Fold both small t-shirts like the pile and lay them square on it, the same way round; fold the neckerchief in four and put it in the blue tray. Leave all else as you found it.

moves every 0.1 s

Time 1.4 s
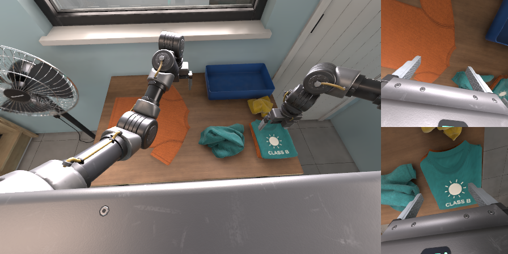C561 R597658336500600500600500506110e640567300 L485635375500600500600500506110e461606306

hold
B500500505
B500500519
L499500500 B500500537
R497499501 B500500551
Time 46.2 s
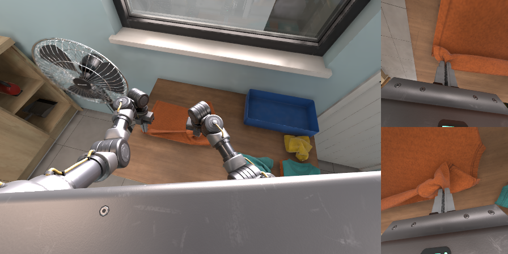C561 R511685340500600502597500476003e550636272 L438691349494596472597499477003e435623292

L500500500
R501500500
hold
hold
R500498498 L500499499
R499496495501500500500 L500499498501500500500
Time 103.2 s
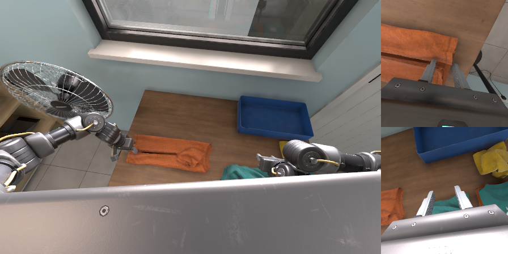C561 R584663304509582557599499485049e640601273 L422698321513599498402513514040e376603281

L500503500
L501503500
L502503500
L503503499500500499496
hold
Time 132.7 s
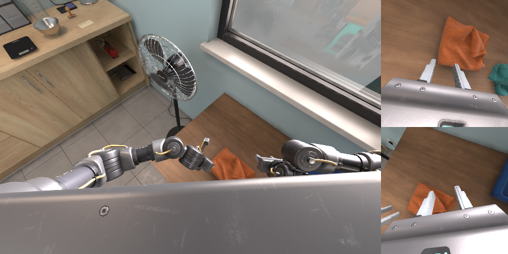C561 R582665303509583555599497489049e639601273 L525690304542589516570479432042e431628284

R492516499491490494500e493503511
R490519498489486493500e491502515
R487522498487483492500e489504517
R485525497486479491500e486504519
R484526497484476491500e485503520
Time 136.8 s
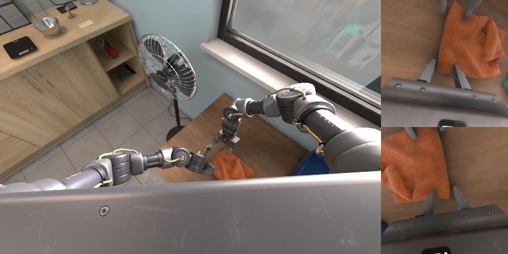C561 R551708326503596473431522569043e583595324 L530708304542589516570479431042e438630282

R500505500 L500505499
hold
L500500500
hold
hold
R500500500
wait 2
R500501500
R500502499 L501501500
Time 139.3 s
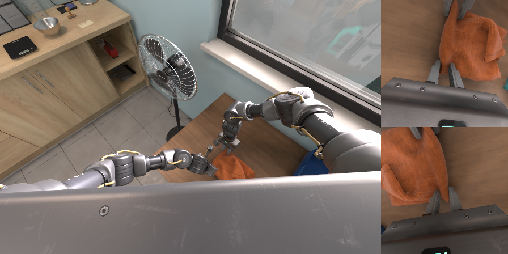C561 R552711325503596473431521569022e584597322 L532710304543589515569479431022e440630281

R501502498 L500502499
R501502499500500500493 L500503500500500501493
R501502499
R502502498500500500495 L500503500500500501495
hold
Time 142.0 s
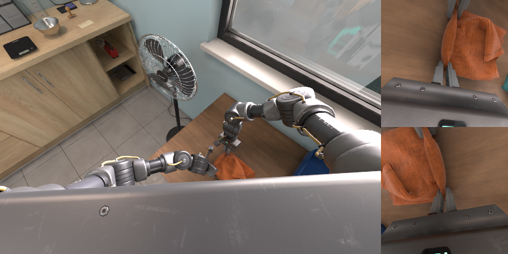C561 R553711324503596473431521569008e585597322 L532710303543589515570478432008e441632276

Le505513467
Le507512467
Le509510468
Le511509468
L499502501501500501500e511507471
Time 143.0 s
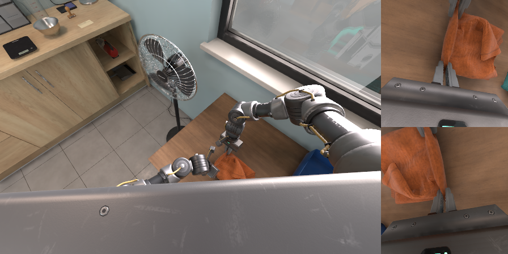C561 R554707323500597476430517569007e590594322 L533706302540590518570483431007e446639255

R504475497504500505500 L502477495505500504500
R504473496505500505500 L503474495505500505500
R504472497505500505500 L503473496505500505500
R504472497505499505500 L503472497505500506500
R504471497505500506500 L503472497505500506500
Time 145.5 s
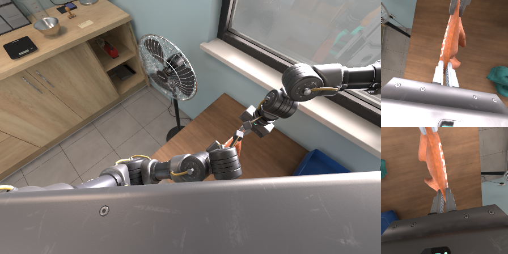C561 R554646323473596502430479568007e629556314 L532646301515589543569521431007e454630277

hold
hold
hold
hold
hold
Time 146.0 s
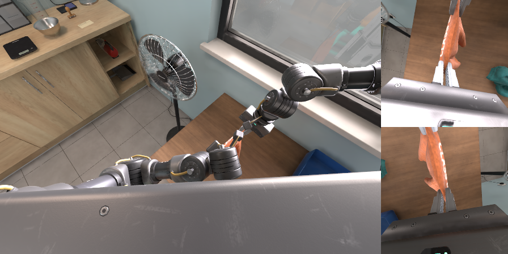C561 R554646323473596502430479568007e629556314 L532646302515589543569521431007e454630277

hold
hold
hold
hold
hold
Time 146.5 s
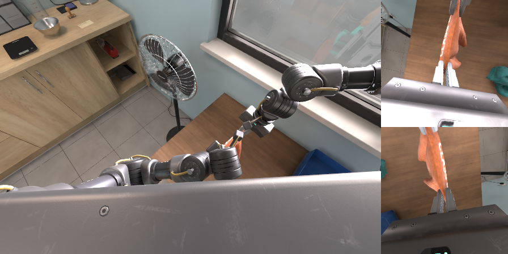C561 R554646323473596502430479568007e629556314 L532646301515589543569521431007e454630277

R498498505 L498498504
R495496510501500501500 L496497510
R492494518 L493495517501499501500
R490494522501500501500 L491494522
R490493525501500501500 L490493524
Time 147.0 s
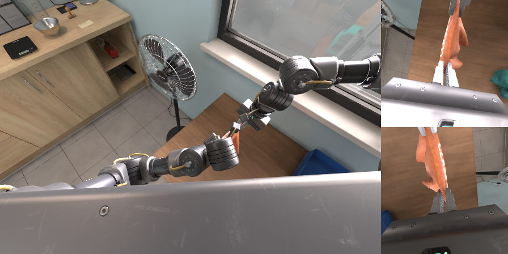C561 R551644331472596503430478568007e627555317 L530644309514589543570522432007e453630278

R490493525502500501500 L489493525501500501500
R490492525 L490492524
R490492524502501501500 L490492523
R491494520 L492494519501499501500
R494496514501500501500 L494496514
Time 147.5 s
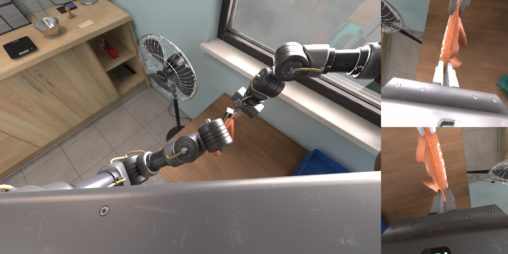C561 R547641342471596505431476568007e622553321 L525641320513589544570524432007e452630279

R497497508 L497498508
hold
hold
R500500499 L499499499
hold
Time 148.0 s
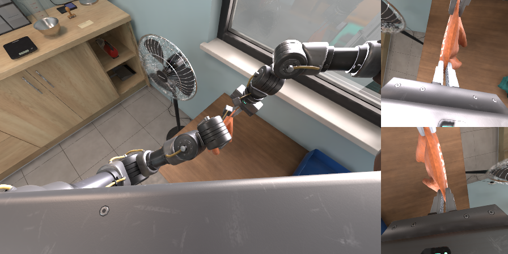C561 R546640344470595505431475568007e621553321 L524640321512589544570524432007e452629280

hold
B500500499
B499500492
B497500481
B496500470
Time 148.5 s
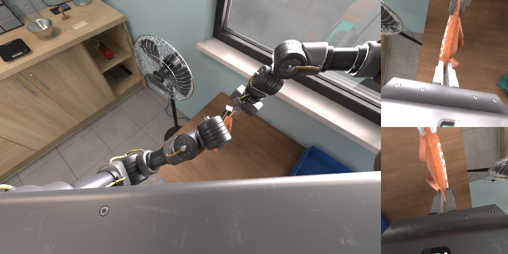C561 R546640343471596505431476568007e620553322 L525640321513589544570524432007e452629279

R502499498 L502500498 B494500460
B493500451
R502500499 B492500444
L500499499 B491501435
L500499499 B490501430
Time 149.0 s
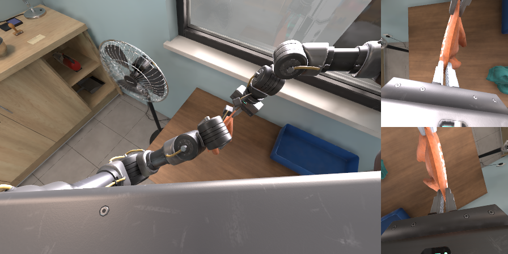C561 R546640343471595505431475568007e618553325 L525640321512589544570524432007e450629279

R501499499 B489501426
B489501424
L500499499500501500500 B489501422
B489501423
R499499500500501500500 B489501424
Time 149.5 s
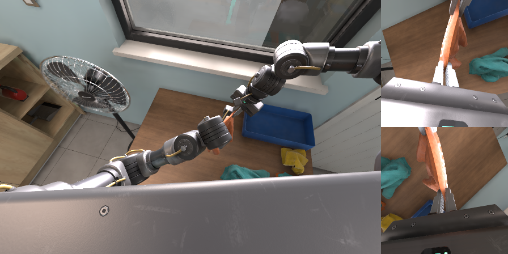C561 R546640343470595505431475568007e618553325 L525640321513589544569524432007e450629279

B490501429
B490501434
R499500500 B491501439
B492501447
R498500500 B494500455
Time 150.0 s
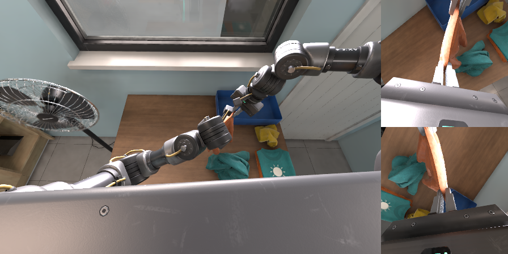C561 R546640343470595505431475568007e619553323 L525640321513589544569524432007e451629280

B495500465
L498500501500500500500 B497500475
B498500486
R498500502 L498500501 B499500494
L498500500 B500500493
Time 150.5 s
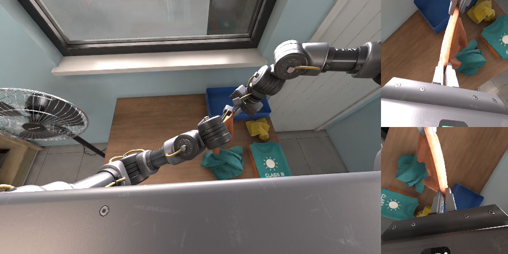C561 R546640344470595505431475568007e621553321 L524640322512589545569524432007e452629280

B501500484
B500500473
R502500499 L502500499 B500500464
R503500498 B500500456
B500500447
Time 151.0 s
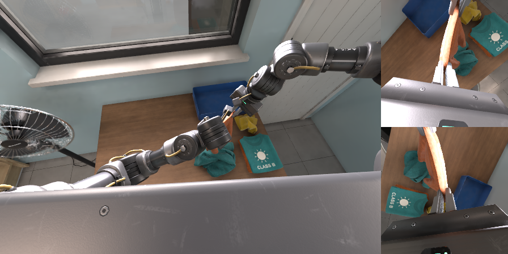C561 R546640343470595505431475568007e619553323 L524640321513589544569524432007e451629279

B500500440
R500499500 L500500500 B500500434
B500500429
B500500426
R501500499 L501499499 B500500422
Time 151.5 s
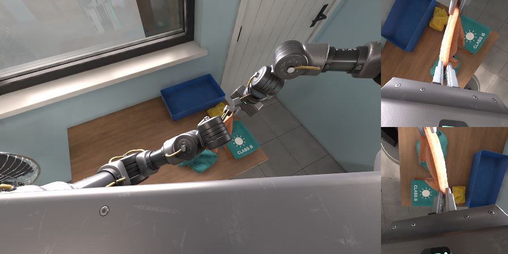C561 R546640343470595505431475568007e618553324 L525640321513589544569524432007e450629278

B500500422
B500500420
B500500422
L499500499 B500500423
B500500428
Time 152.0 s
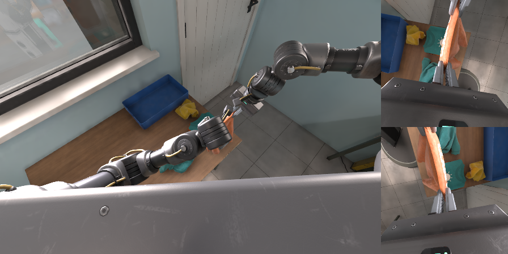C561 R546640343470595505431475568007e618553324 L525640321512589544569524432007e450629278

B500500431
B500500437
B500500443
R499499500 B500500450
B500500458
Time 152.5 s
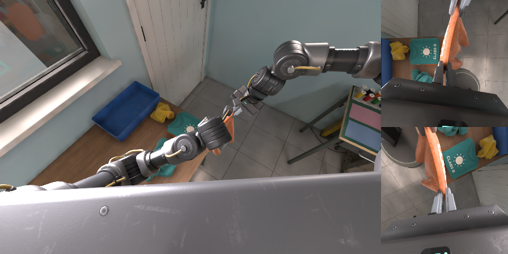C561 R546640343470595505431475568007e620553323 L525640321512589545569524432007e451629279

B500500468
R498500500 L498500500 B500500477
R498500501 B500500486
R498500501 B503500495
B513500500
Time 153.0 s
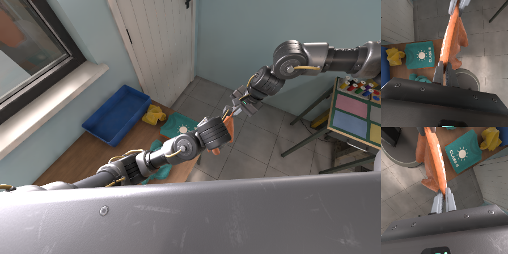C561 R546640344470595505431475568007e621554321 L524640322512589545569524432007e452629280

L499500501 B528500501
B541500500
B546500500
R500502505499500500500 B543500499
R500499499 B532500499
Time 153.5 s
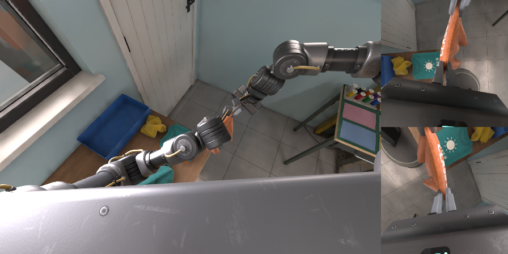C562 R546641343470595504431476568007e621553319 L524641321513589544569524432007e452629278

B516500500
hold
hold
hold
hold
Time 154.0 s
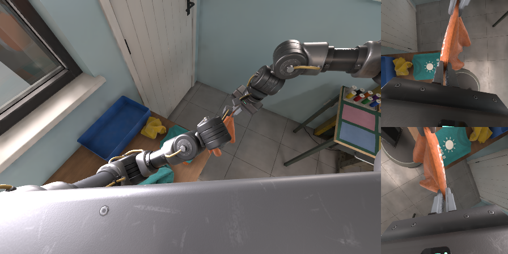C561 R546639344470595505431475568007e621554324 L525640322513588545569525432007e452630283

hold
hold
hold
hold
hold
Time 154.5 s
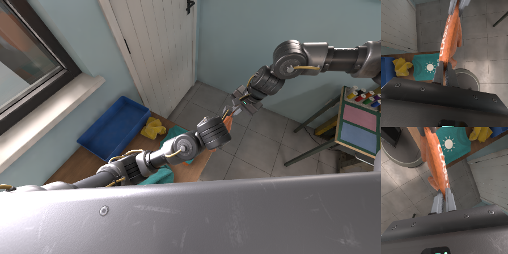C561 R546640344470595505431475568007e621553322 L524640322513589545569524432007e452629281

hold
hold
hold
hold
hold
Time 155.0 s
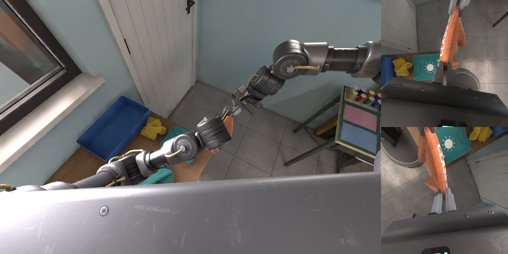C561 R546640343470595505431475568007e621553321 L524640321513589544569524432007e452629280

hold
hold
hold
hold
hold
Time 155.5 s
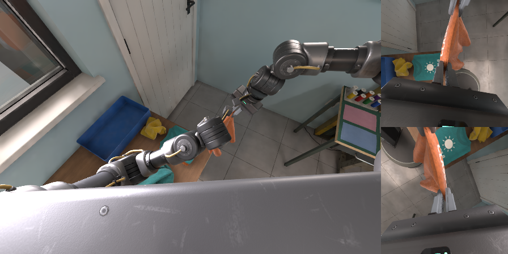C561 R546640343470595505431475568007e621553321 L524640321513589544569524432007e452629280

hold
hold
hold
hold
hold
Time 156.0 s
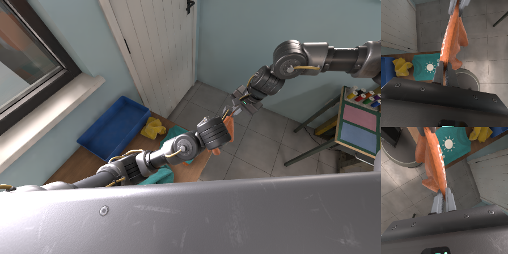C561 R546640343470595505431475568007e621553321 L525640321513589544569524432007e452629280

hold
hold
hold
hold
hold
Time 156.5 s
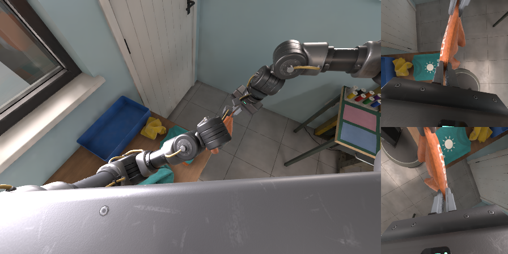C561 R546640344470595505431475568007e621553321 L525640321513589545569524432007e452629280

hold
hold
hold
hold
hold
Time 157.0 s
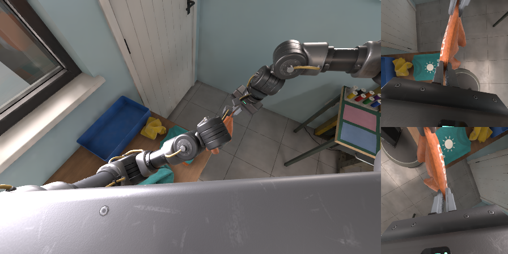C561 R546640344470595505431475568007e621553321 L525640321513589545569524432007e452629280

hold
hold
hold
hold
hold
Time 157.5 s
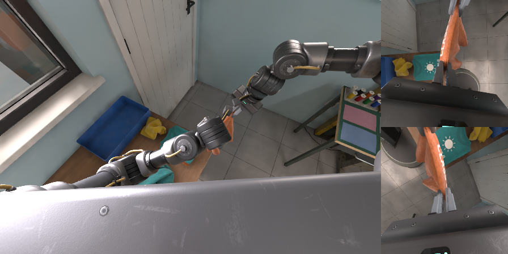C561 R546640344470595505431475568007e621553321 L525640321513589545569524432007e452629280

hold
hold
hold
R498500500 L499500500
R497500501500500500500 L497500501
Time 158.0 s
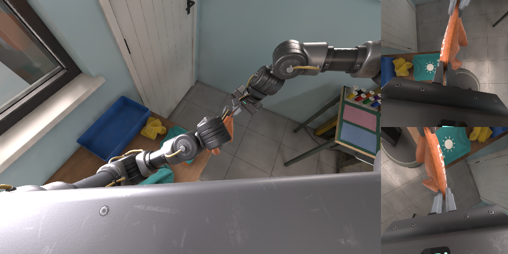C561 R545640344470595505431475568007e621553321 L524640321513589545569524432007e452629280

R494501503 L493501503500499500500
R490502505500499500500 L490502504
R486502507 L487502506500499500500
R483503509500498500500 L485502507500499500500
R479503510500498500500 L481503508500498500500
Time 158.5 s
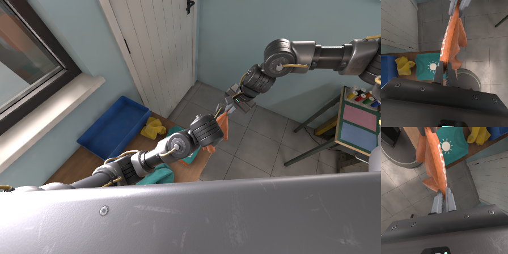C561 R539641347470595504429475566007e616554325 L518641324512589545571524434007e448630279

R476504511500497500500 L478504509500497500500
R475504512 L477504510500497500500
R474504512500498500500 L476504509500497500500
R473503512500497500500 L475504509500497500500
R473504511500497500500 L475504509
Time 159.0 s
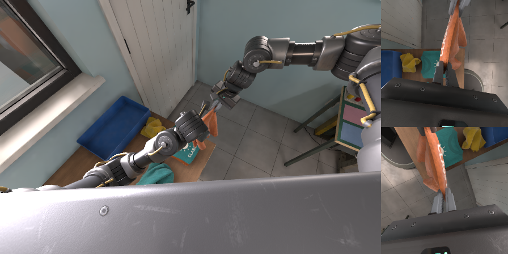C561 R526643353470595502426476563007e603556331 L506643329509589545574524437007e440632277

R474504510500497500500 L475504509500498500500
R474504510500498500500 L475504508500497500500
R473503510500498500500 L476503508500497500500
R473503510500497500500e470499508 L476503508500497501500
R474503510501497499500 L475503508500497501500
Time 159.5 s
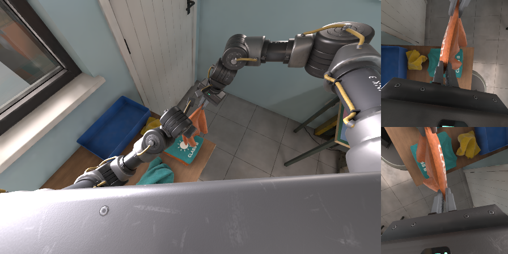C561 R513646358470596500423476559007e588558335 L494646333507589545577524441007e433634273

R474502510501497500500 L475503507500497500500
R473502509500498500500 L475503507500497500500
R472502509500498500500 L475502507500497500500
R472502509500497500500 L475502507501497500500
R472502508501497500500 L475502505500497500500
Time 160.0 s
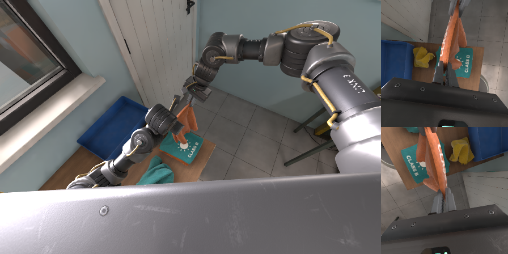C561 R499647362471596499420476555007e572559337 L481647337505589546580524445007e427635269

R472501507501498500500 L474502505500497501500
R471501507500498500500 L474501505500497500500
R471502507500497500500 L474502504500497500500
R472502506500497500500 L474502503500497500500
R471502505501497500500 L474502503501497501500
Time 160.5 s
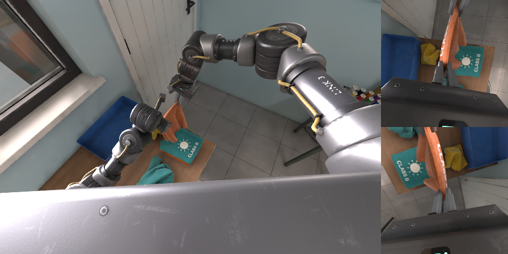C561 R484648365471596497417476551007e555560337 L468648339503589546583524449007e422636263

R472502504501498500500 L475502503
R473503504500498500500 L474503503500497500500
R474504503500498500500 L475504502500497500500
R477505503501498501500 L478505502e492502492
R481506502 L481506501500499501500e492502493
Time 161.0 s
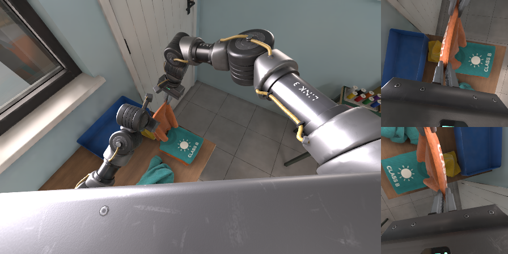C561 R472650367470595496416475548007e538561333 L456650340501589546584524452007e420637258

R486506501 L485506500500499502500e494501493
R488505500501500501500 L488506500e496501492
R492504500 L492505500501500501500e497501494
R496503500 L495503500
hold
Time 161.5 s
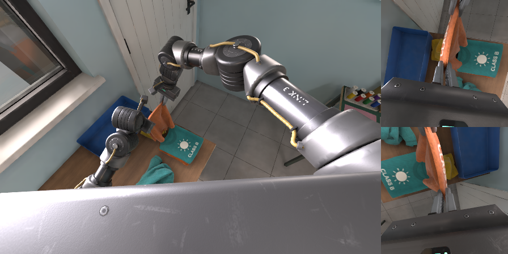C561 R467652367469595497416474548007e532564330 L452652340500588547584526452007e418638254

R500500500
R500500500
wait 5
R500501500 L500501499
R501503499 L500503498
R502507498 L501507497
